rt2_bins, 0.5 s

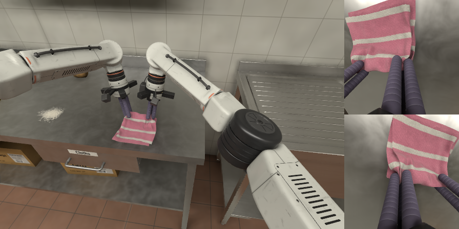R 678 181 929, -18 18 -97, -84 49 24, 8. L 677 275 927, -17 -18 -97, -3 98 -18, 8. Camera 142 14 1416, 75 10 -65, 14 -99 0

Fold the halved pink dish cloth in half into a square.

0 133 129 127 126 127 128 245 132 128 127 128 128 128 245
